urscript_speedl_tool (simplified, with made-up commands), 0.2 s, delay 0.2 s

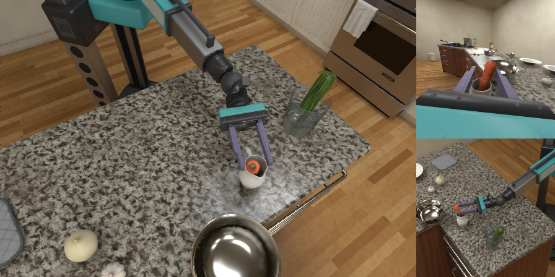R 130 549 283, 17 5 -98, -98 8 -16, 59. Camera 683, 2 84 54, 100 -2 0

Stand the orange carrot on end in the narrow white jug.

speedl(in_tool([0.057, -0.003, -0.143, 0.00, 0.00, 0.00]), a=5)
rq_move(137)
